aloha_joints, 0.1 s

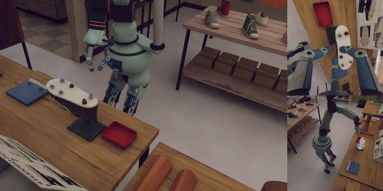R joints -33 10 109 -11 36 74, 430 265 1070, 29 14 -95, 80 -58 16, 26, tips 0 -21 147, 19 11 147, -18 11 146. Torso joints 283. Base. Camera 946 901 1561, -64 -47 -61, -63 77 6
[-0.579, 0.174, 1.906, -0.191, 0.634, 1.300, 0.19, 0.000, -0.021, 0.147, 0.019, 0.011, 0.147, -0.018, 0.011, 0.146, 0.283, 0.000, 0.000, 0.000]

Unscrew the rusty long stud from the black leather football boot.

[-0.539, 0.196, 1.857, -0.097, 0.555, 1.590, 0.19, 0.000, -0.021, 0.146, 0.019, 0.011, 0.146, -0.018, 0.011, 0.146, 0.283, 0.000, 0.000, 0.000]
